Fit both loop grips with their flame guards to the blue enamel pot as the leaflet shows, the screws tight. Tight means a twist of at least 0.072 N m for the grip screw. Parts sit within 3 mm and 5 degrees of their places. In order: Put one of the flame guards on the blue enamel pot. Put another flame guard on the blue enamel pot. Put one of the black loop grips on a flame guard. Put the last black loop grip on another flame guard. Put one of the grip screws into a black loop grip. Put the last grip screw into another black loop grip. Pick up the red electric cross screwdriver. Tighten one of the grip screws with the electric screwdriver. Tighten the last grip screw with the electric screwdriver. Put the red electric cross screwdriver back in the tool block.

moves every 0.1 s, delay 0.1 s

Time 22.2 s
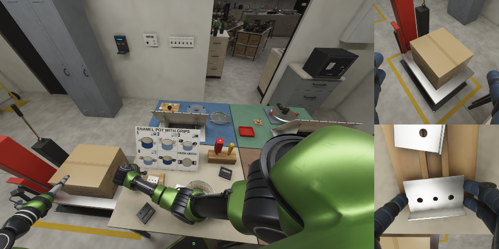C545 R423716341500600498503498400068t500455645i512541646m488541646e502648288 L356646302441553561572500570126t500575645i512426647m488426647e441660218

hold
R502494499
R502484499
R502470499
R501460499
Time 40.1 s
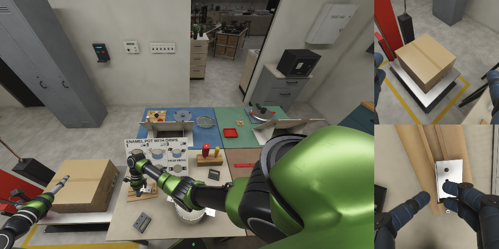C545 R432722329500600500507500600015t500483645i512516647m488516647e502645298 L357646301441553561572500570126t500575645i512426647m488426647e441660218

R502527499
R502519499
R502510499
hold
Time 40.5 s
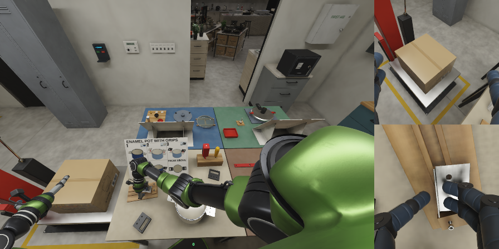C545 R433732329500600500508500600015t500483645i512516647m488516647e499643300 L357646301441553561572500570126t500575645i512426647m488426647e441660218

hold
hold
hold
Rt500504500i500495500m500495500
hold
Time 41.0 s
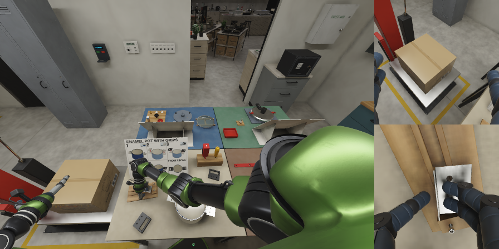C545 R433733329499600500508500600015t500483645i512516647m488515646e499643300 L357646301441553561572500570126t500575645i512426647m488426647e441660218

Rt500504500i500495500m500495500
Rt500504500i500495500m500495500
Rt500504500i500495500m500495500
Rt500504500i500495500m500495500
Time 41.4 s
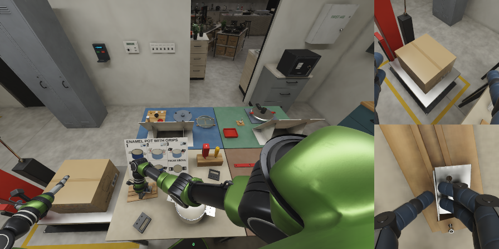C545 R433733329499600500508500600003t500489645i512509647m488509647e499643300 L357646301441553561572500570126t500575645i512426647m488426647e441660218

Rt500504500i500495500m500495500
Rt500501499i500499499m500499499
Rt500505497i500497498m500497498
Rt500509496i500494497m500494497
Rt500510496i500493497m500493497
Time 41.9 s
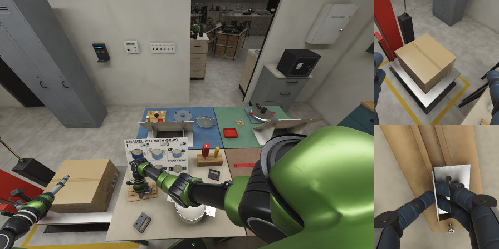C545 R433733329499600500508500600000t500491645i512507646m488507646e499643300 L357646301441553561572500570126t500575645i512426647m488426647e441660218

Ri500493497m500493497
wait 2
R500495500500506500500
R499492501500512500500
R498492502500520500500
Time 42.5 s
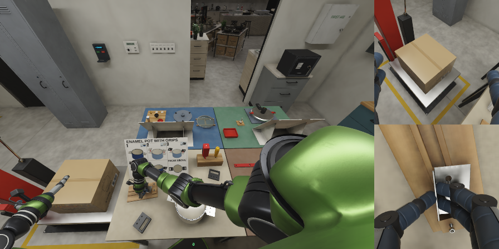C545 R432733329500600500511500599000t500492645i512506646m488507646e499643300 L357646301441553561572500570126t500575645i512426647m488426647e441660218

R498495502500525500500
R497498502500529500500
R497499503500530500500
R497499503500530500500
